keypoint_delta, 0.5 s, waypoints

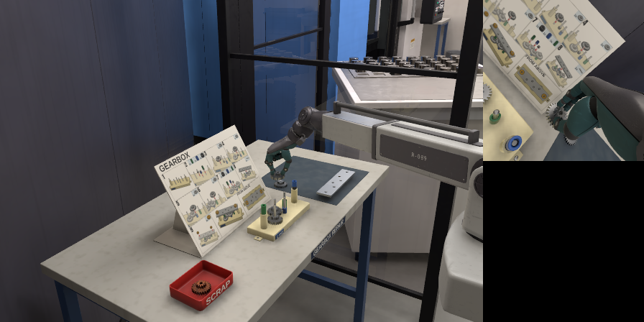R 107 665 1459, -1 100 0, -94 -1 34, 19, tips 15 30 121, 23 65 123, 6 65 122, -8 29 64, -17 31 57. Base. Camera 778, -1 39 92, 100 3 0

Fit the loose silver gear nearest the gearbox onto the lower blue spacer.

R511495359487499499518500497t501512496i499494498m500494498r500500499l501500501 B500500500
